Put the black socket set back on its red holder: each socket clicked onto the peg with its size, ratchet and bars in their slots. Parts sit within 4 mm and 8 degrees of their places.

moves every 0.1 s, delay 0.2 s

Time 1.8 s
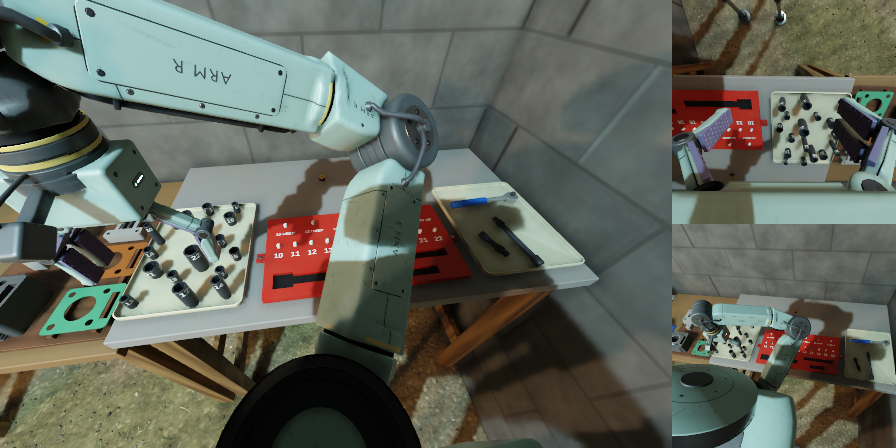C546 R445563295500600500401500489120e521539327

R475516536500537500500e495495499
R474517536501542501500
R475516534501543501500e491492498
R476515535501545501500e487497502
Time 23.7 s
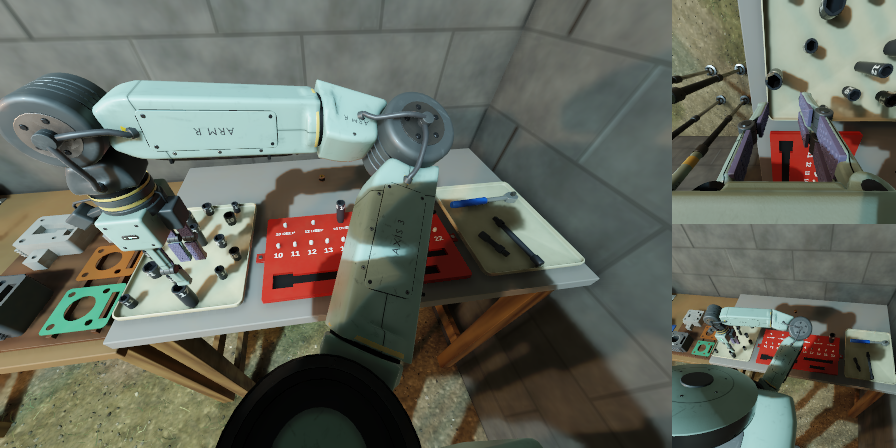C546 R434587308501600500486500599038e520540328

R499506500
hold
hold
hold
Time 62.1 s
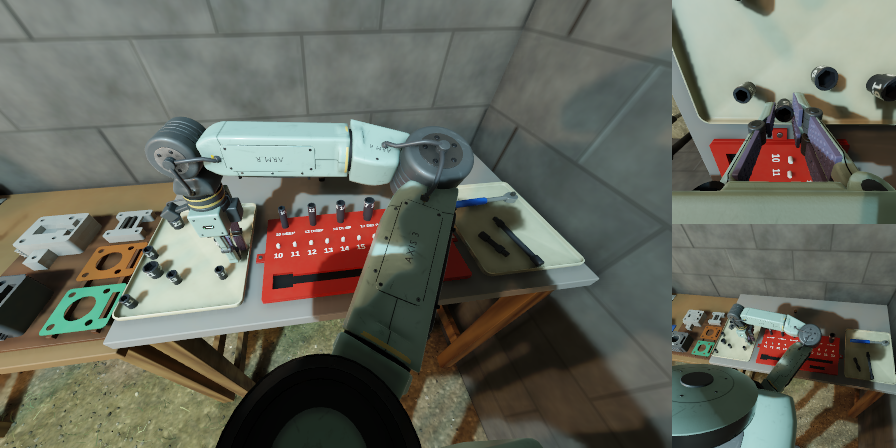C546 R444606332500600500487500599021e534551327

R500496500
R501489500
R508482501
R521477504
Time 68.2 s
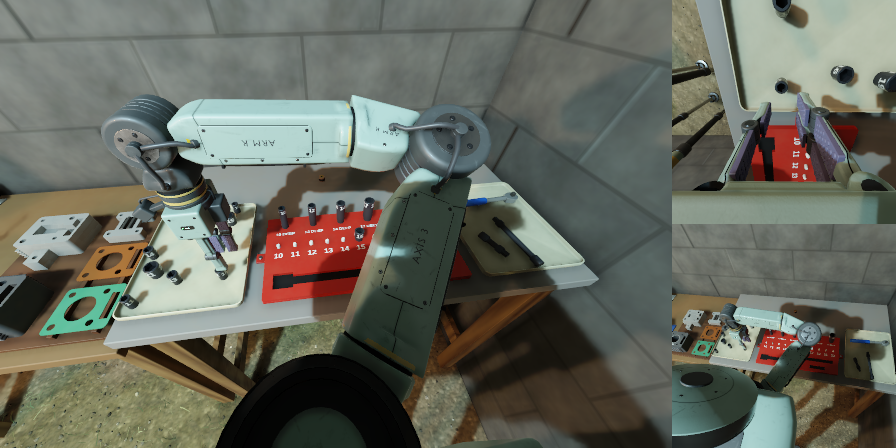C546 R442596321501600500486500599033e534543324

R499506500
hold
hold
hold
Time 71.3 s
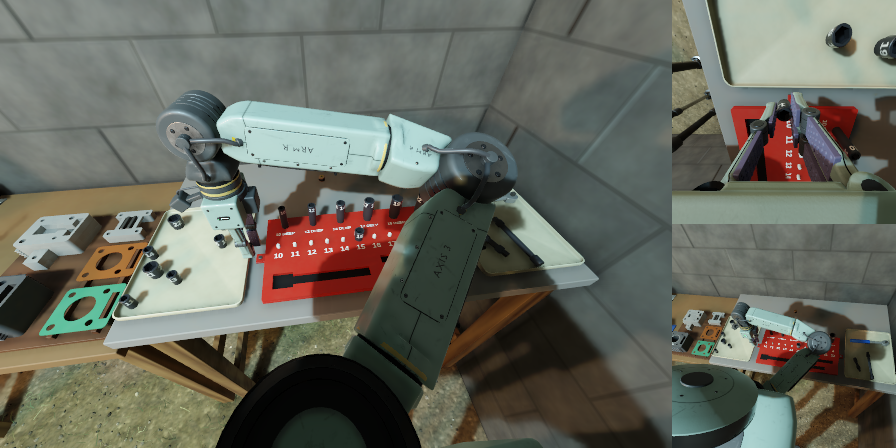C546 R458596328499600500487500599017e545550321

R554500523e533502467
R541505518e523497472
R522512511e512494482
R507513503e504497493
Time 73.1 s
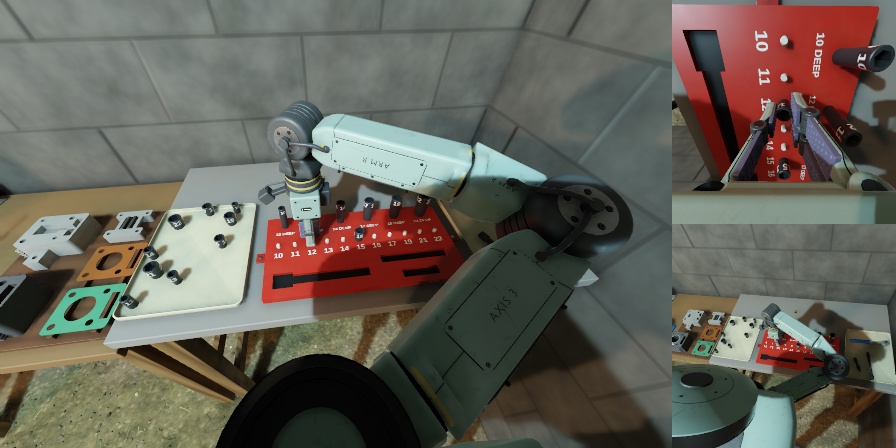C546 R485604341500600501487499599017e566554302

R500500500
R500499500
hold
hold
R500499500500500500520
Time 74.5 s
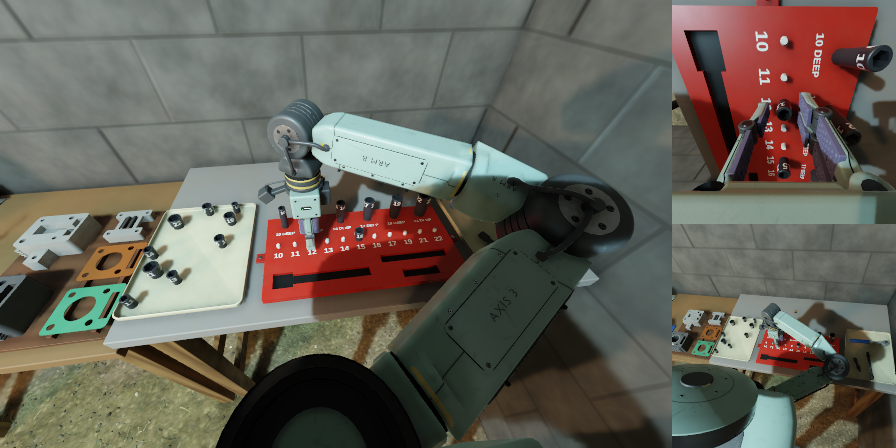C546 R485602340500600500487500599037e566552302

R449494501
R440495501
R436494501
R435495501
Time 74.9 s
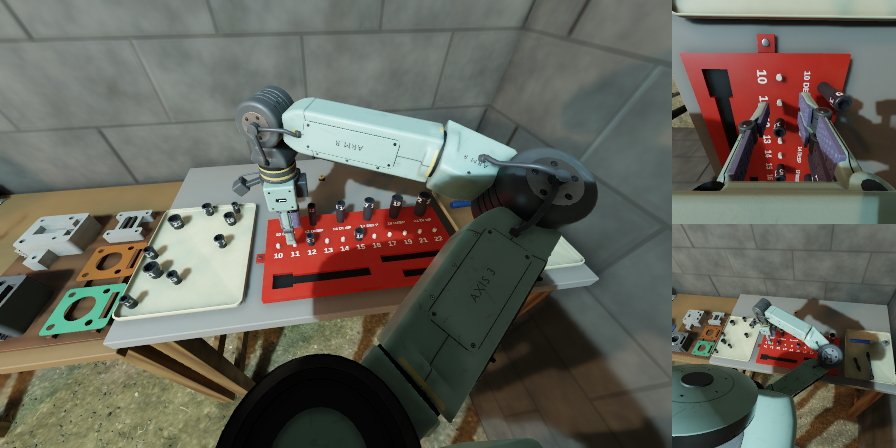C546 R469598341500600500487500599037e551546315

R437495501e444500531
R443496501e448509528
R457502500e461509519
R476509500e479506510
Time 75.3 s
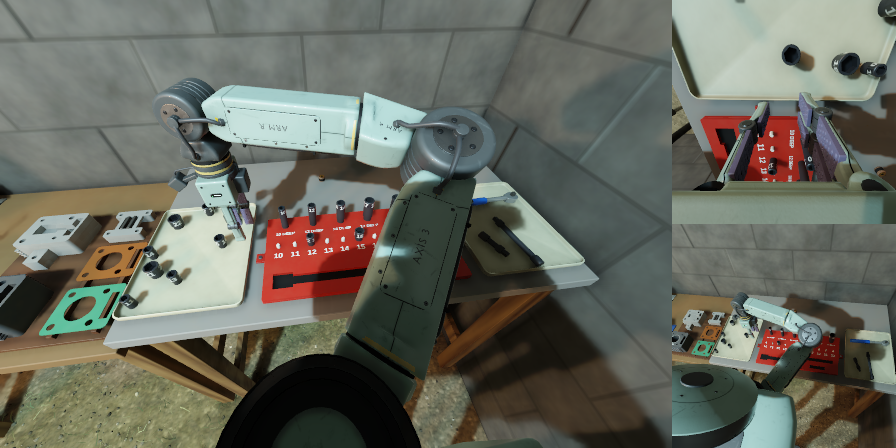C546 R442596341501600500487500599037e527545328

R492511500
R499506501
hold
hold
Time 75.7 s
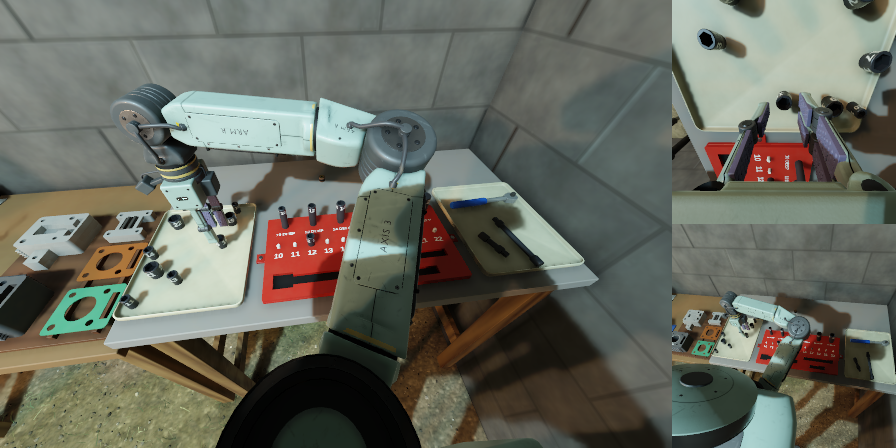C546 R432599341500600500487500599037e521547331

hold
R500500500
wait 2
R500507500
R500514500
R500518500
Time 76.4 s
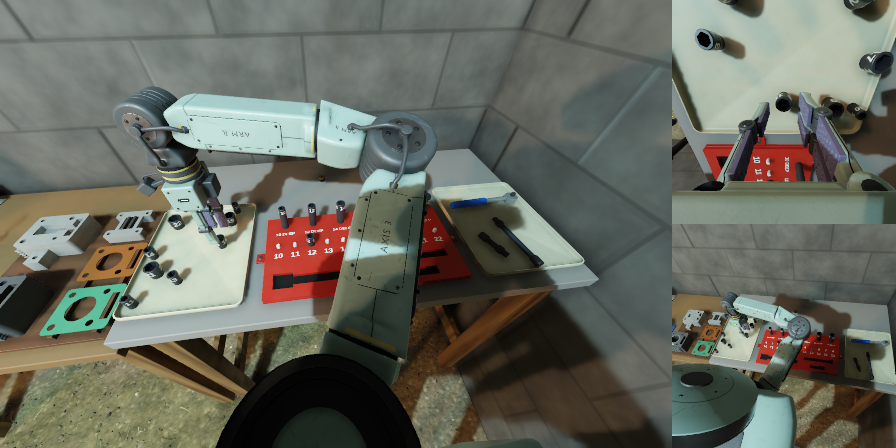C546 R432599341500600500487500599037e522547330

R500516500
R500509499
hold
R501500500
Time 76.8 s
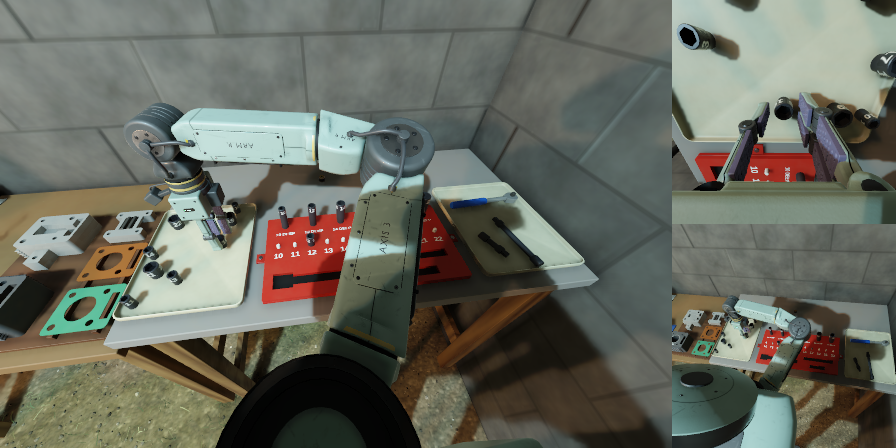C546 R432606341500600500487500599037e522551331

hold
hold
hold
R500500500500500500463
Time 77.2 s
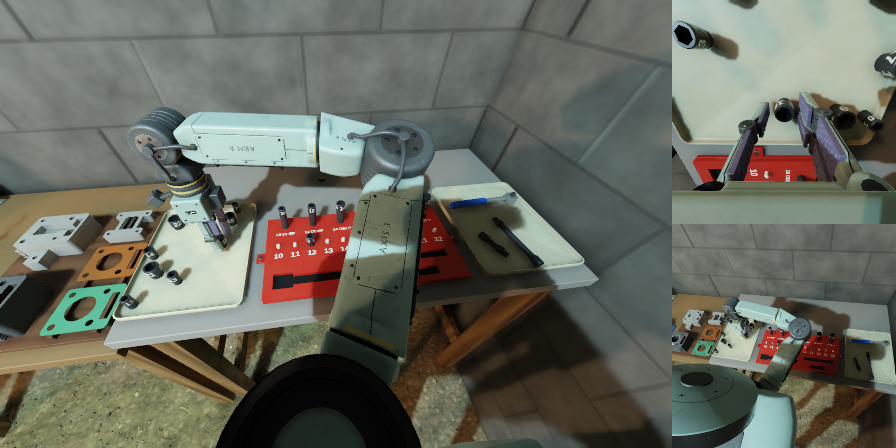C546 R432606341500600500487500599037e522551331

hold
hold
hold
hold
hold
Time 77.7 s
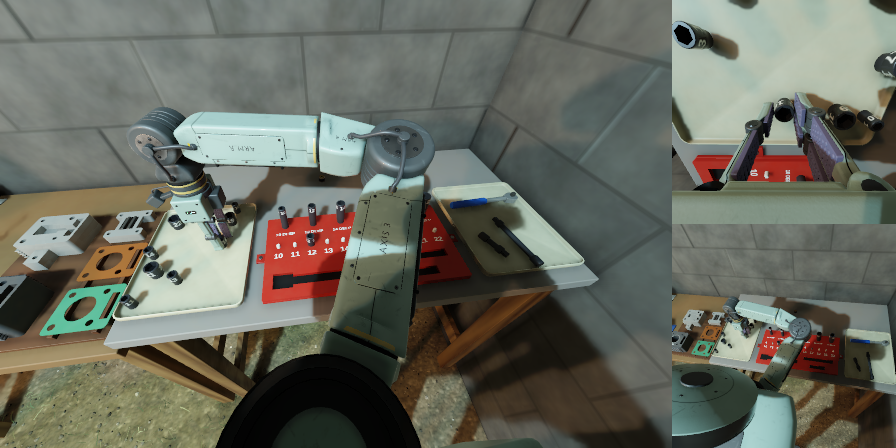C546 R432606341500600500487500599023e522551331

hold
hold
R500496500
R500490500
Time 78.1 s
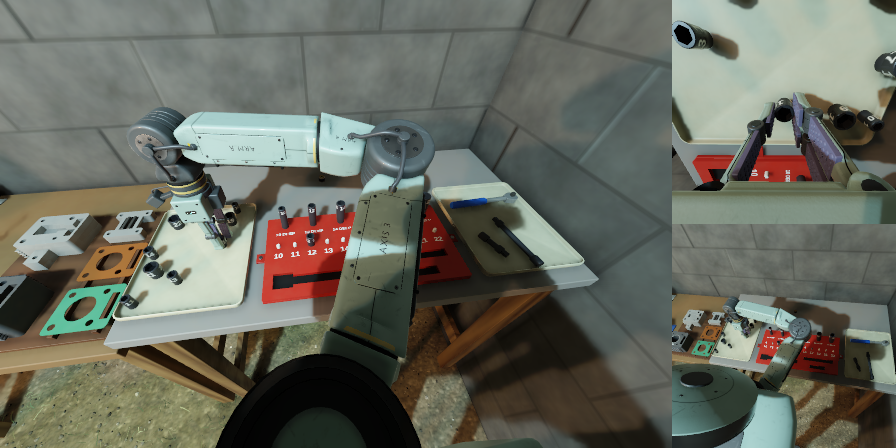C546 R432606341500600500487500599022e522551331

R506481501
R516472501
R532472501
R548482502
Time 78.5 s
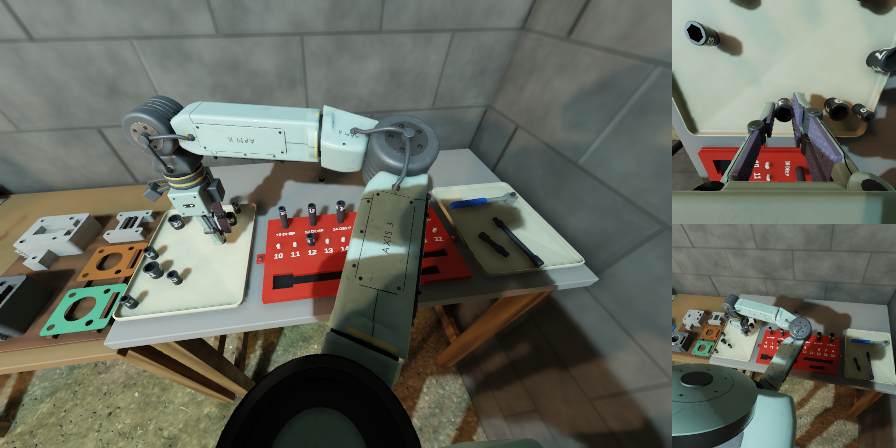C546 R436599341500600500487500599022e525547329

R559491503
R561495503
R560496503
R562496503
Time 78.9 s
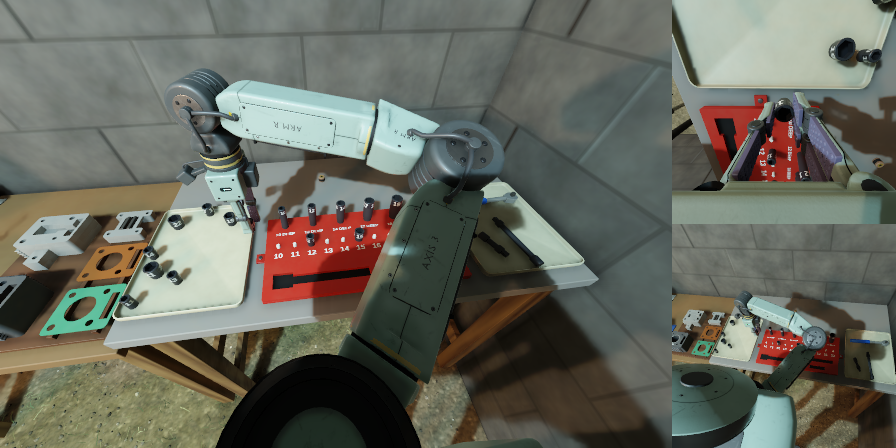C546 R455593342499600501487499599022e540547323

R562496503
R561496503e538498458
R561496503e533495456
R561495503e529496456
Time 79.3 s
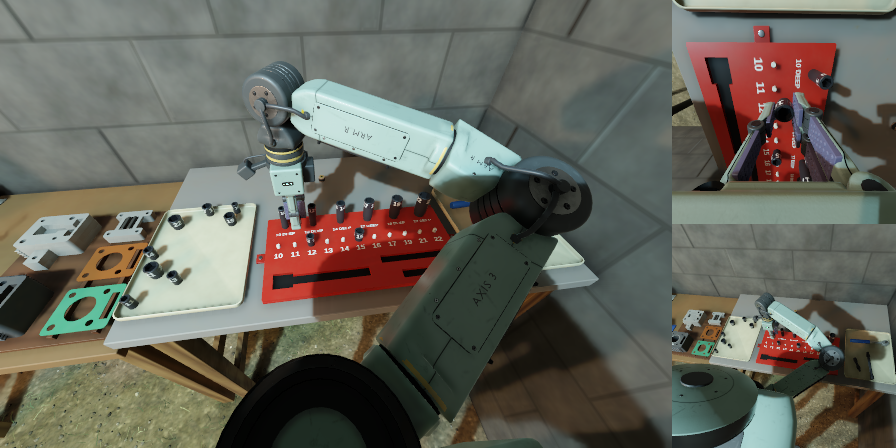C546 R485591344499600500487499599022e564551304

R560495503e525495456
R562496503e522499458
R554504502e517503465
R540519502e512501471
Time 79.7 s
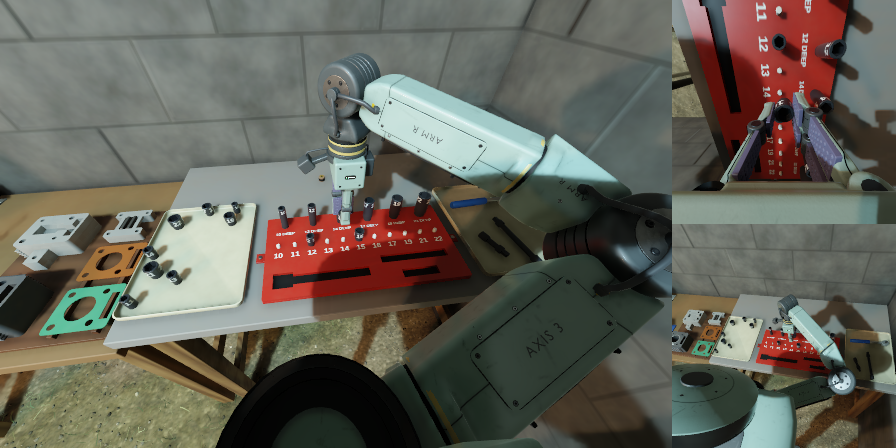C546 R511589345499600500487500599022e575550285

R526526502e508503481
R511522501e504506493
R502513500
R500506500
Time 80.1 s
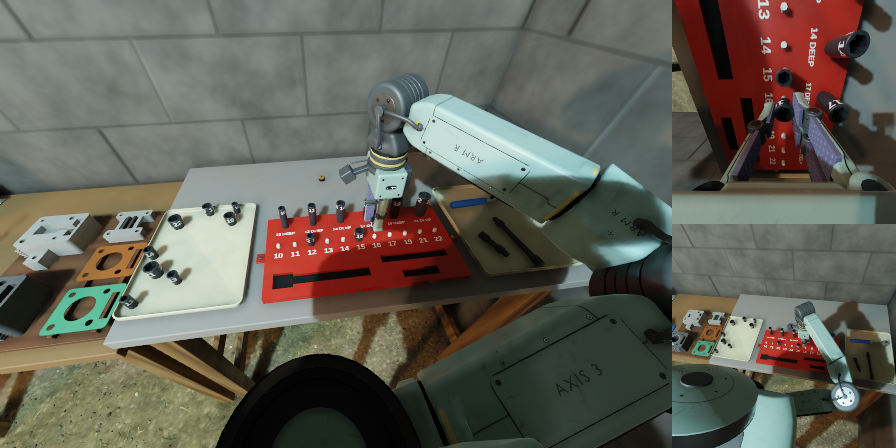C546 R523597346499600500487500599022e579551277

hold
hold
hold
hold
R499503500
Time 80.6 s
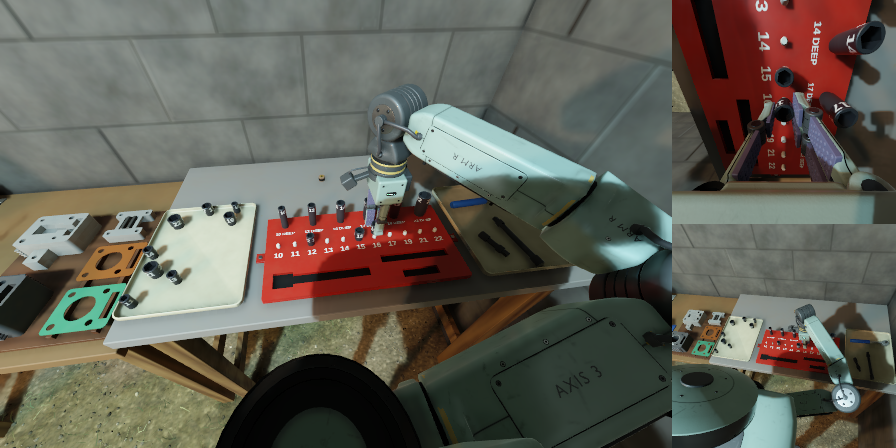C546 R523599346500600500487500599022e580552276

R499506500
R500508500
R500509500
R500509500
R500510500
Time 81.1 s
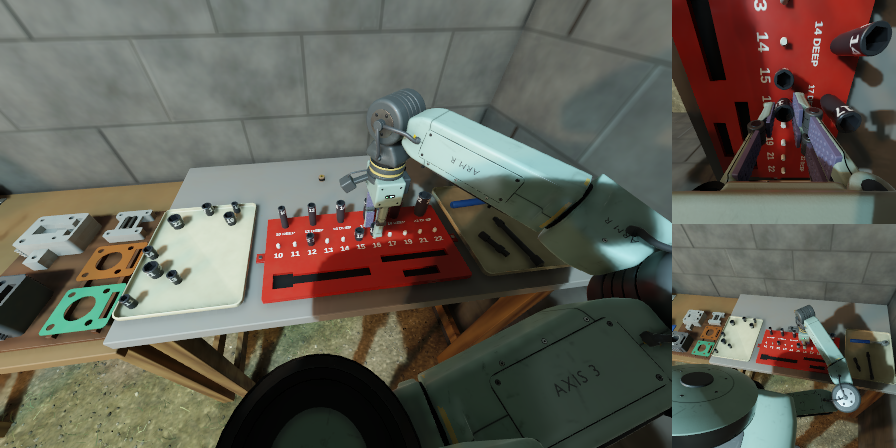C546 R523602346500600500487500599022e580554277

R500509500
hold
hold
R499502501
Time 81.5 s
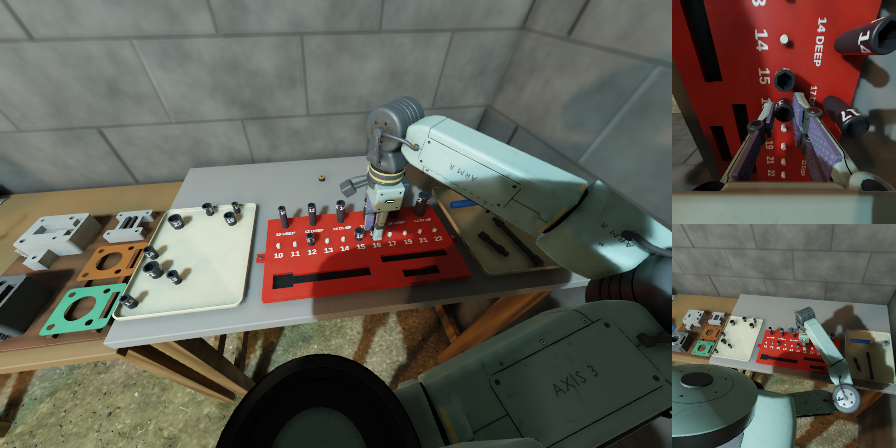C546 R523603346500600501487499599022e580555277

R499499501
R500498500
hold
hold
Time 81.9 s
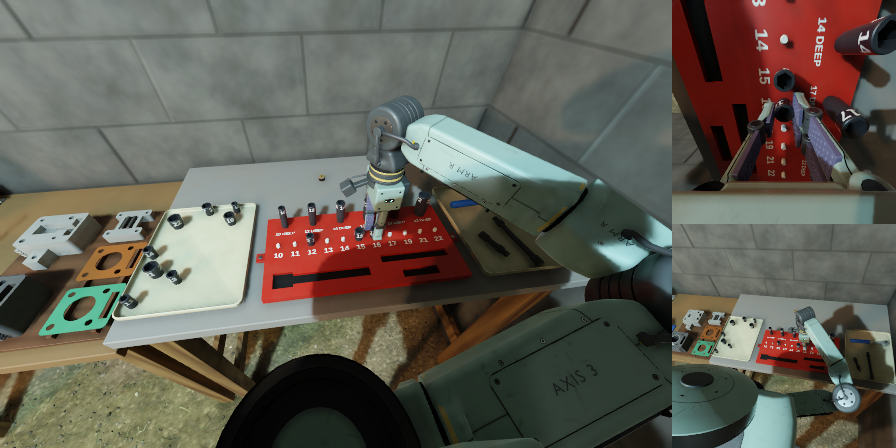C546 R523603346500600500487500599022e580554276

R499498500500500500516
hold
hold
hold
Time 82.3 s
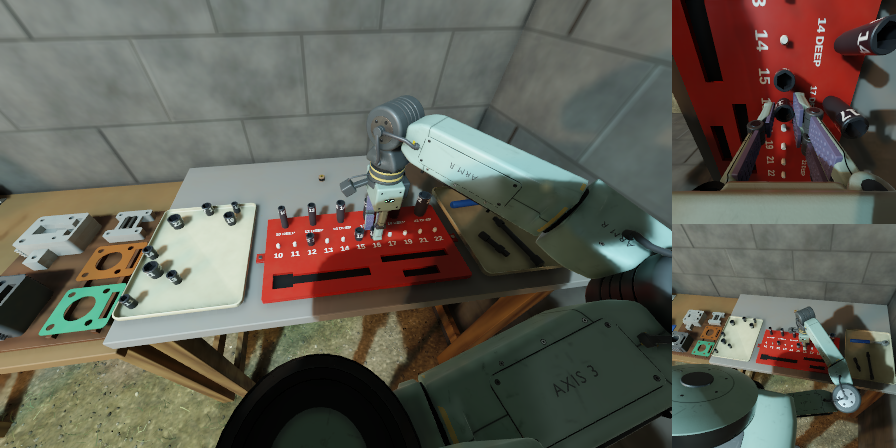C546 R523603346500600500487500599028e580554276

hold
hold
R500496500
R500489500
R496477501
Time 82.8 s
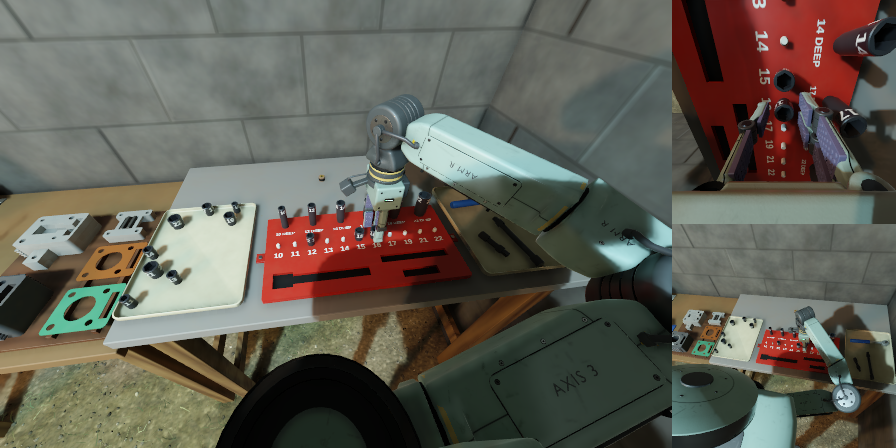C546 R523603346500600500487500599038e580554276

R487465503
R471465507
R453478510
R441492513
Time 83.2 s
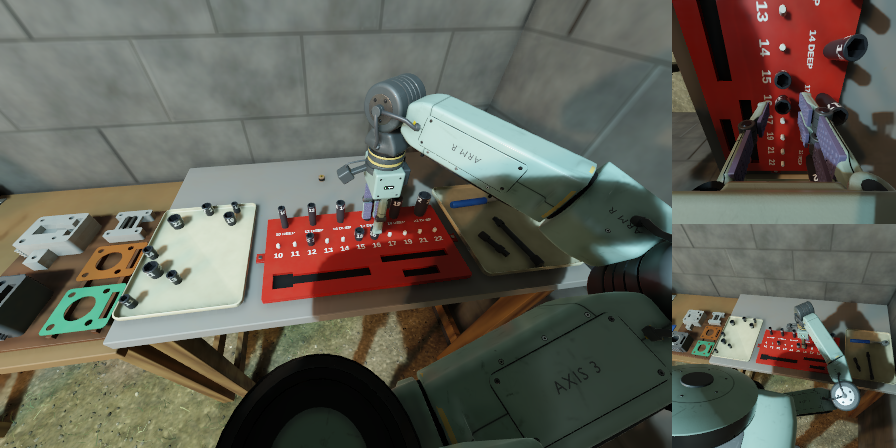C546 R521593346500600500487500599038e578549278

R437498514
R437501513
R437501513e463503548
R437502513e459506547
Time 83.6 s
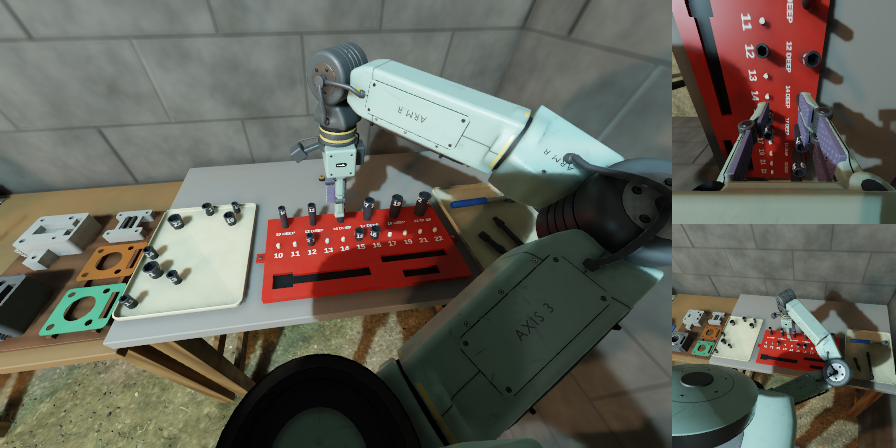C546 R497587351500600500487500599038e566542295

R436502514
R437502514
R436501514
R436502514
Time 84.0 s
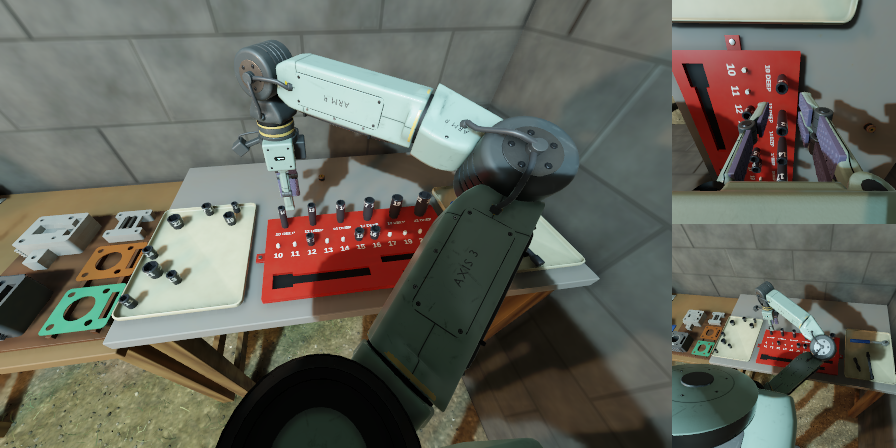C546 R467588358500600499487501599038e543541318

R436502514
R437501514
R436501514
R443508513
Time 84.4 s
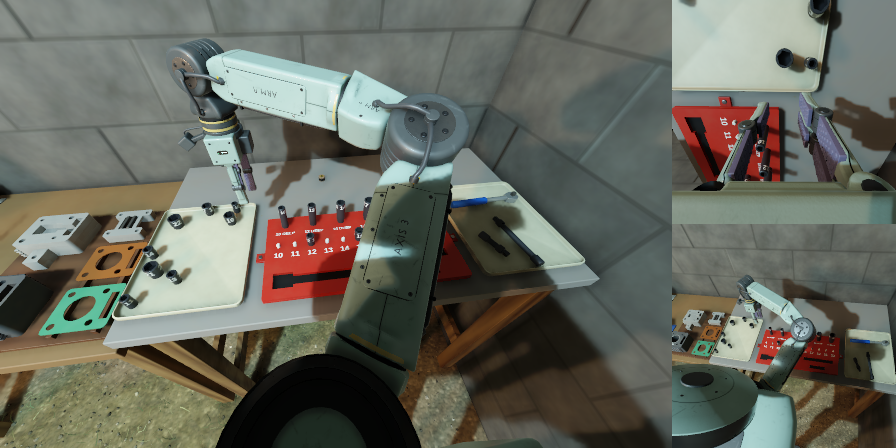C546 R439588363500600499487501599038e518540329

R454518511
R468524508
R486523504
R497516502
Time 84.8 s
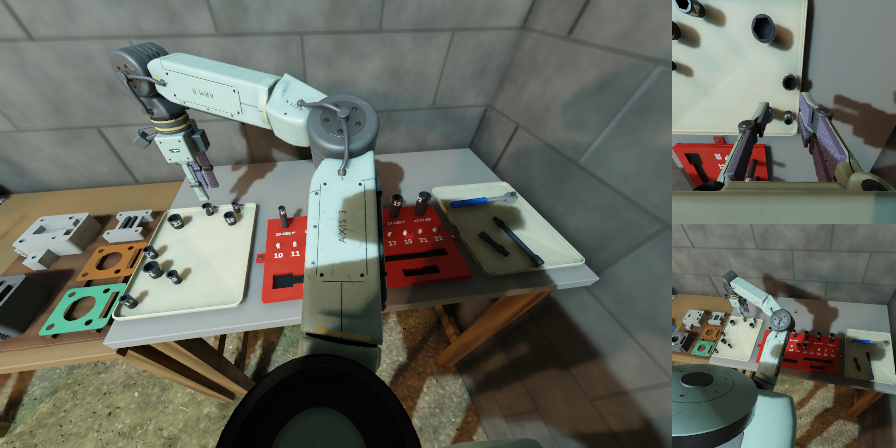C546 R419592367500600499487501599038e500543332

R501507501
hold
hold
hold
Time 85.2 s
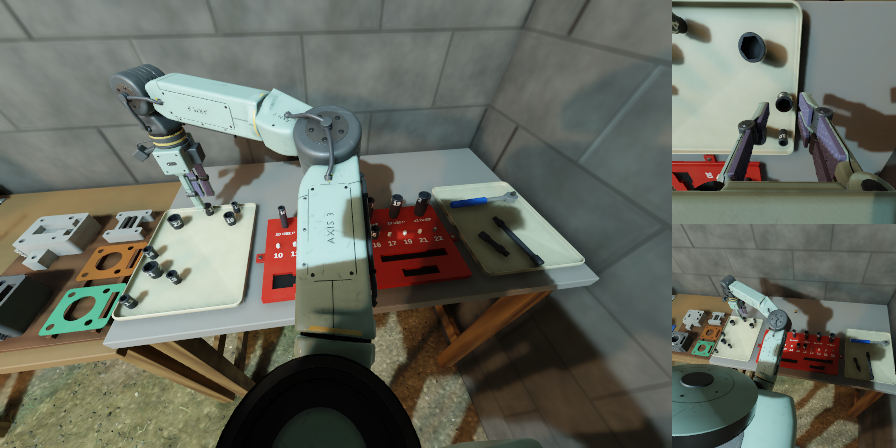C546 R415599368500600500487500599038e497547334

hold
R501507500
R501515500
R501518501
R501516500
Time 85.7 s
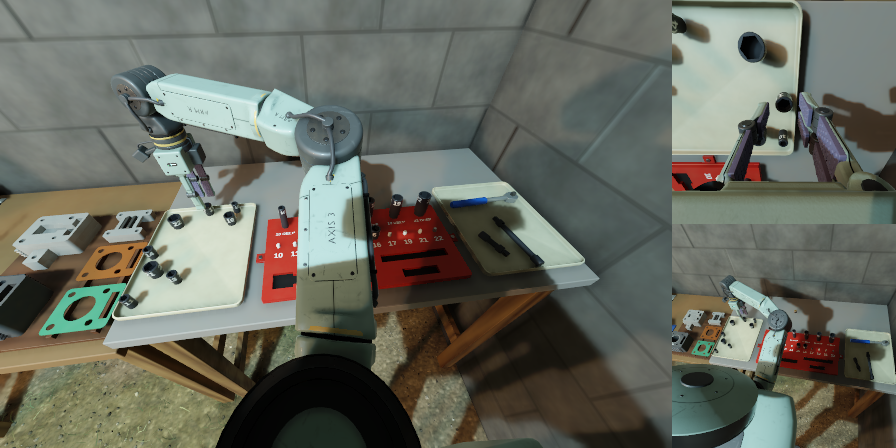C546 R415599368500600500487500599038e498547334

R500510500
hold
R500500500
hold
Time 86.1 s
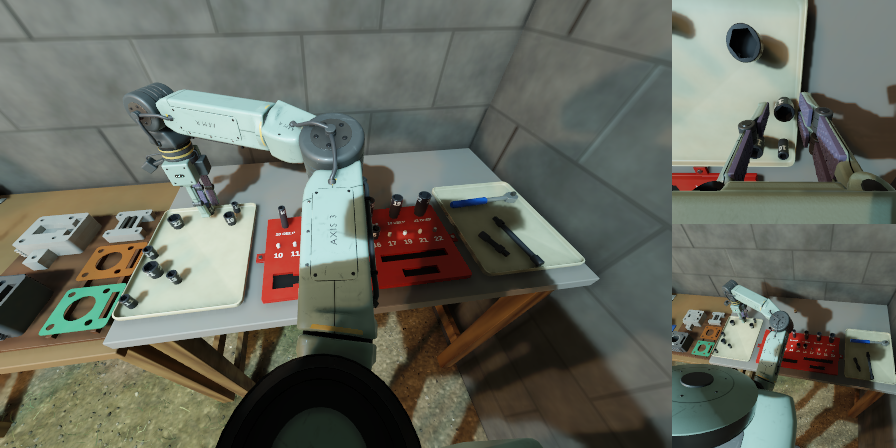C546 R415606368500600500487500599038e499550335

hold
hold
R500500500500500500462
hold
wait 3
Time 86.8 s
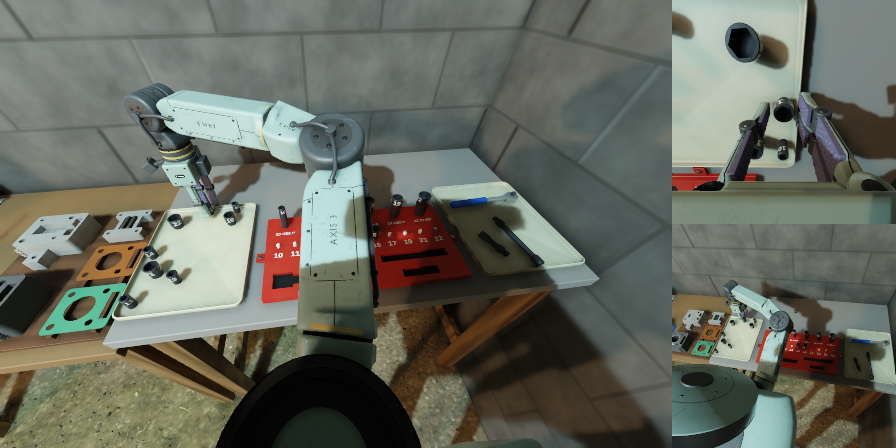C546 R415606369500600500487500599033e499550335

hold
hold
hold
R500496500
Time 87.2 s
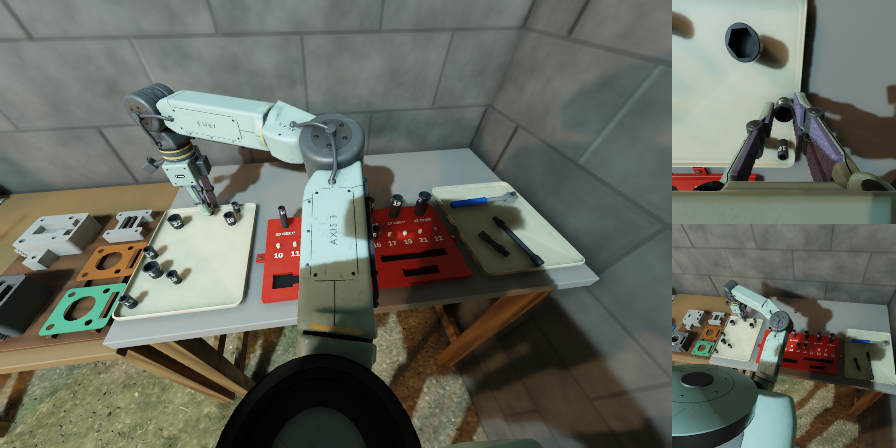C546 R415606369500600500487500599024e499550335

R500490500
R500478500
R502464500
R512457497
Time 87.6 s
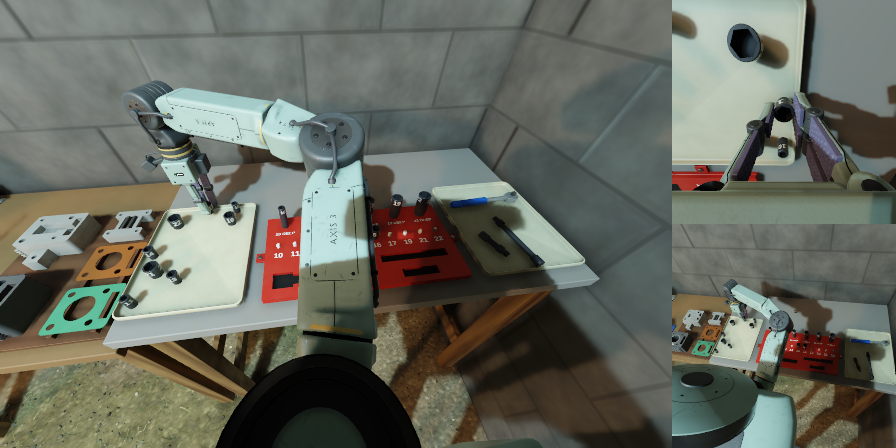C546 R415603368500600500487500599023e499548334

R530460494
R546472492
R556487490
R560497489499500499500
